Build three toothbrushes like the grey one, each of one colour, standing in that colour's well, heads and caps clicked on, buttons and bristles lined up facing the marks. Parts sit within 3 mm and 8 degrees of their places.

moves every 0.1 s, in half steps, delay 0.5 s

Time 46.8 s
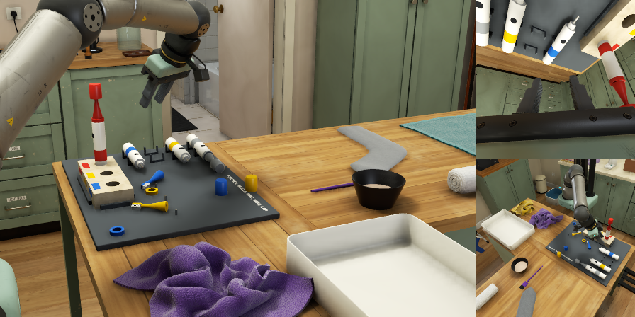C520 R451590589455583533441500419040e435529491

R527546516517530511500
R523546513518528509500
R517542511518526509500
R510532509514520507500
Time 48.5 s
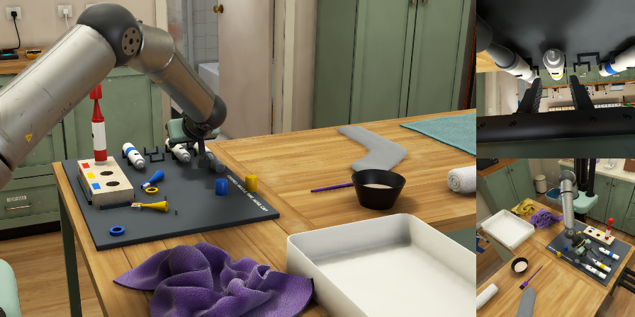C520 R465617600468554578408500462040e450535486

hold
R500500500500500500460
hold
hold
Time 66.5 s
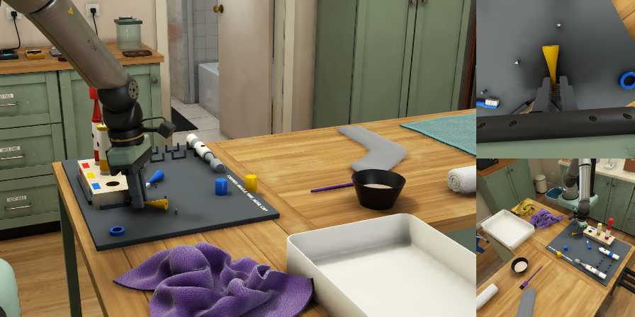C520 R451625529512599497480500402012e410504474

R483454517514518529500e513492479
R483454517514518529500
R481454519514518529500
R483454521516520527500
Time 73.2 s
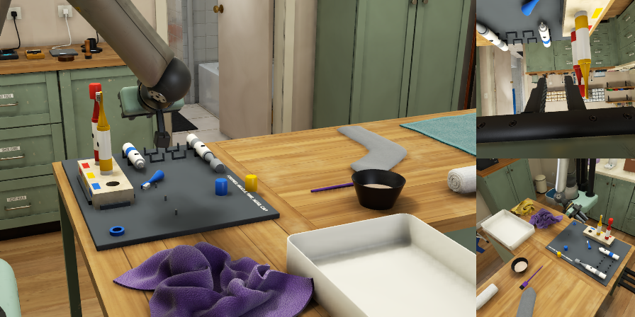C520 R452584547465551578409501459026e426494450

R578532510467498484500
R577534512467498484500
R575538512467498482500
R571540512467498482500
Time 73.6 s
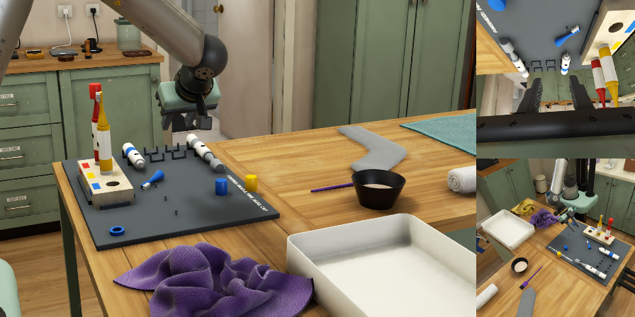C520 R470590549470573561410500456040e431499458

R567542512467498484500
R563546512467498484500
R554550509469498482500
R540550504471498484500
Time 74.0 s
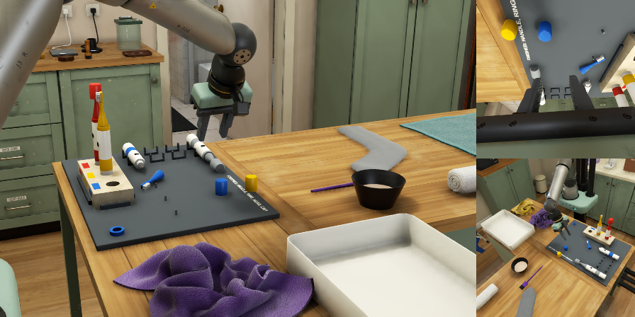C520 R488597551480590540411500455040e436509471

R524540501479498487500
R510528501486498491500
R502512498
hold
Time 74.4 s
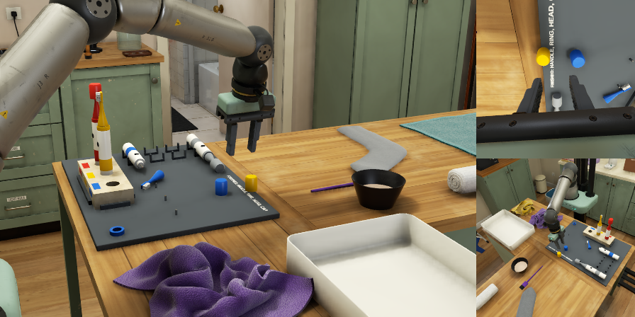C520 R503607554491598515412499453040e441526485

R500500500500500500500
hold
R500500500
R500500500
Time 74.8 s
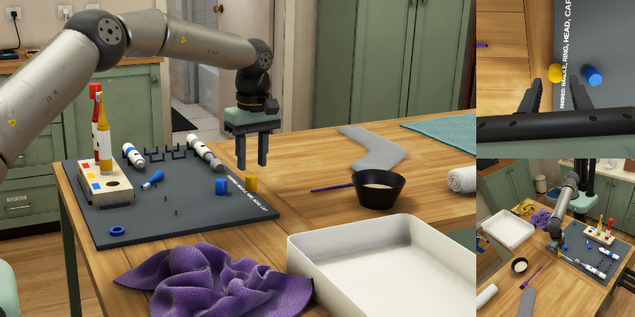C520 R507615554500600500412500452040e443538493

R500510500
R500520500
R500530500
R502536500
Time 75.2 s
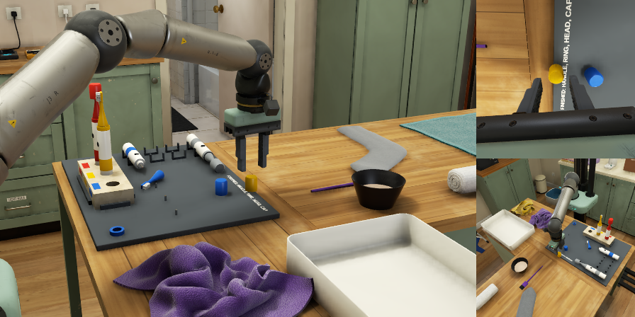C520 R507615554500600500412500452040e443538493

R502532500
R500522500
R498512500
hold
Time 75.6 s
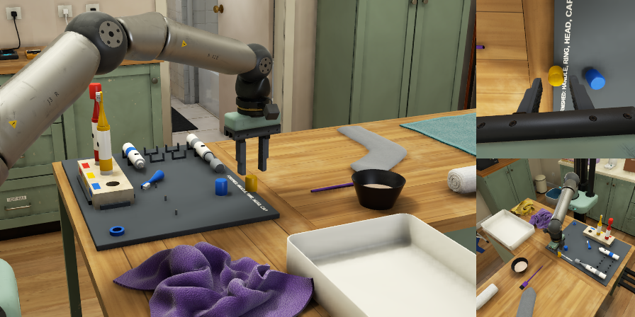C520 R507618554500600500412500452040e443539493

hold
R502500500498500498460
hold
R500502500500500500500
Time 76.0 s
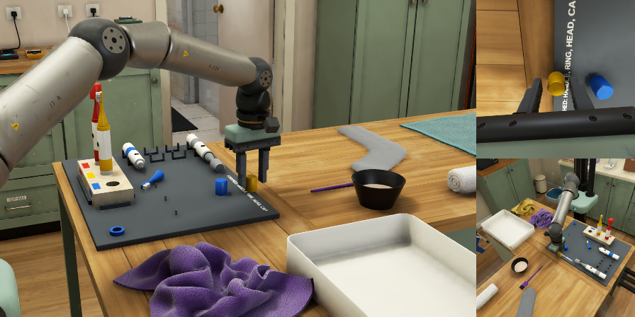C520 R507624554500600500412500452040e444541494

hold
hold
hold
R494486502e492496504
R486470501e484484501
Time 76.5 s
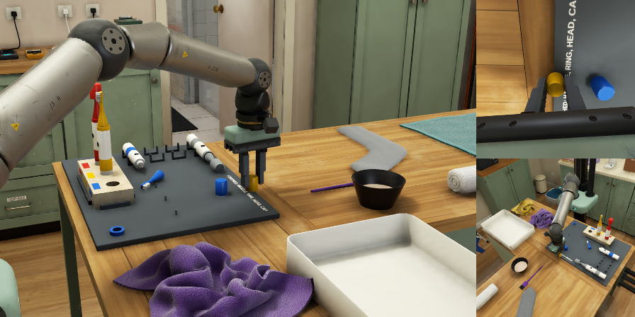C520 R507624554500600499412500452025e444542494

R466450502
R444436503
R430428504
R424430502
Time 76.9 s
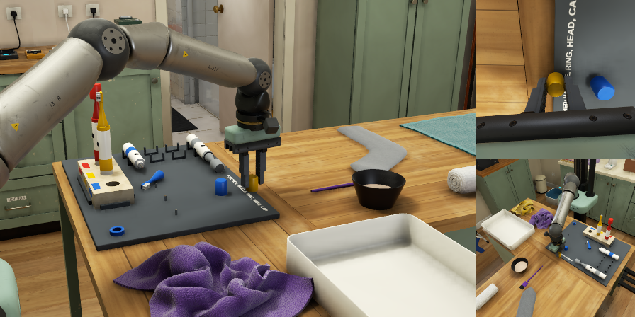C520 R507624554500600500412500452025e444542494

R420434501
R418436503
R418438503
R418438503
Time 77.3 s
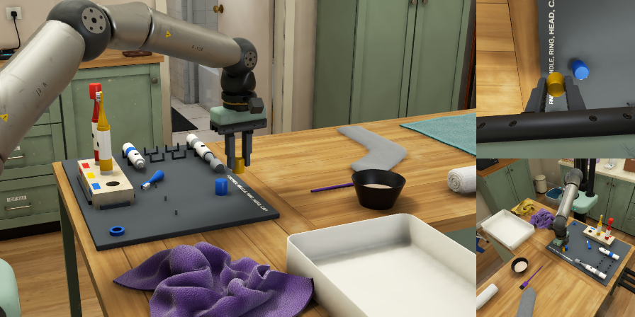C520 R498612555500600500412500452025e437534493

R416438503
R414442503
R414444503
R414444503
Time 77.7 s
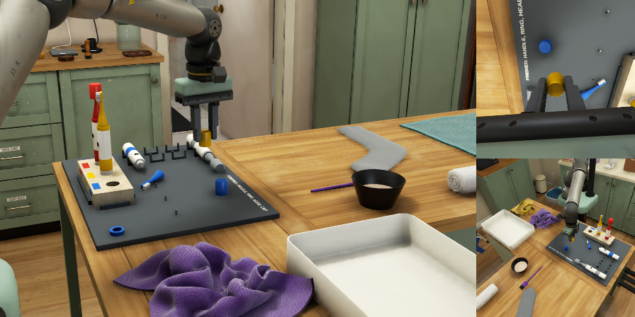C520 R478596555500600500412500452025e421518487

R412446503
R412448505
R412454505
R416462503e463486480
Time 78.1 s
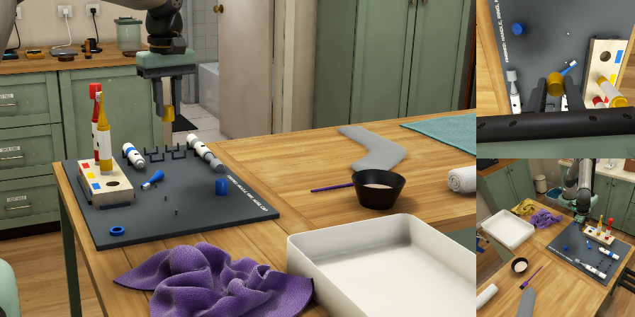C520 R461584555500600500412500452025e413511482

R438482502e471492488
R462500502
R484506501
hold
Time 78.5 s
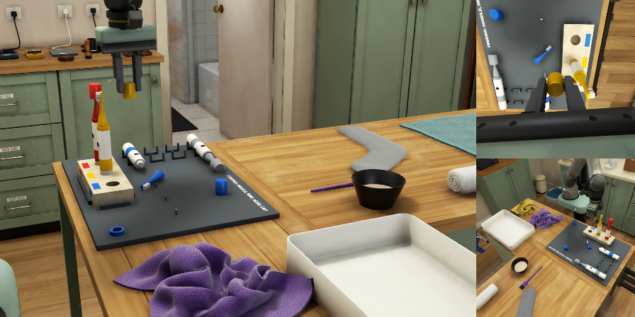C520 R441572556500600500412500452025e404505476

hold
hold
hold
R500502498
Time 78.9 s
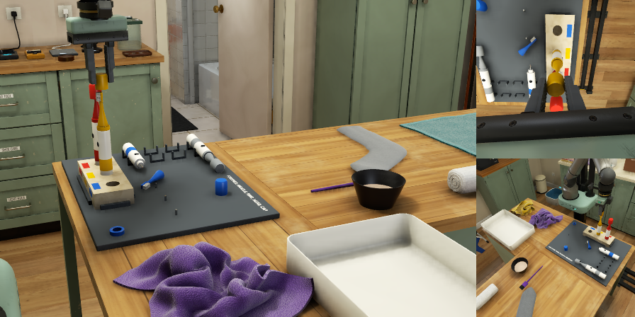C520 R429569556500600500412500452025e397503472

R498504498
R498512498
R498522500
R500530500
R500530500
R502526500
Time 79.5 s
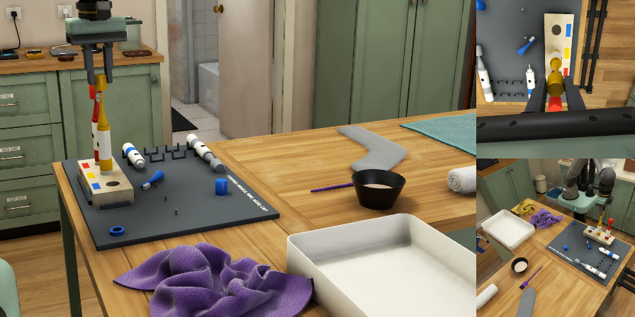C520 R429570556500600500412500452025e397503472

R502520502
R500518500
R500520500
R500520500500500502500
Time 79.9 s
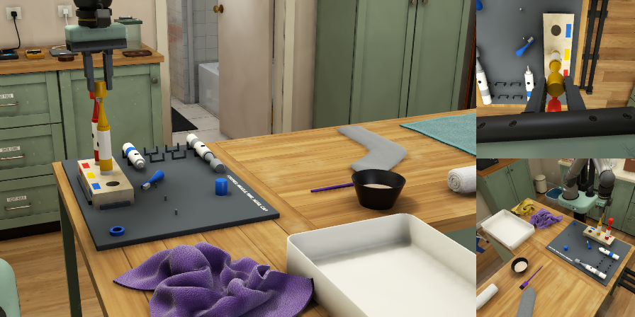C520 R429574556500600500412500452025e397503473

hold
R500510500
R500502502
R500496502
